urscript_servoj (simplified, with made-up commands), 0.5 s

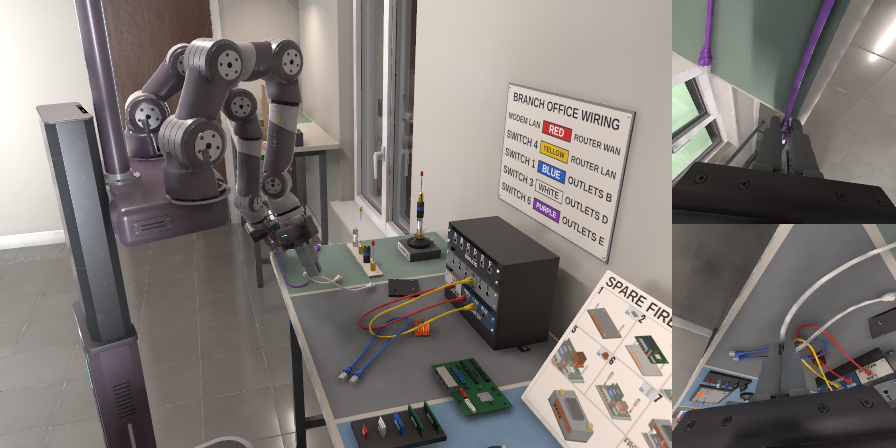R joints -15 26 55 112 53 -31 24, 306 -215 147, 21 -36 -91, 85 52 -1, 4. L joints -11 44 76 67 40 -38 54, 394 214 33, 45 32 -83, -89 22 -40, 12. Torso joints 914. Base. Camera -237 -1248 735, 47 80 -38, 86 -51 -2
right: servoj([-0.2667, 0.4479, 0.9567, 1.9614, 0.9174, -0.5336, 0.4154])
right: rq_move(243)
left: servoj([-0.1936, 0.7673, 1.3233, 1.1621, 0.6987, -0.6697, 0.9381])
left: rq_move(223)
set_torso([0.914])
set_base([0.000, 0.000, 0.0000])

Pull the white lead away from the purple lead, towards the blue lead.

right: servoj([-0.2205, 0.5933, 1.1527, 1.7596, 0.7278, -0.6388, 0.5878])
right: rq_move(255)
left: rq_move(255)
set_base([0.000, 0.000, -0.0005])
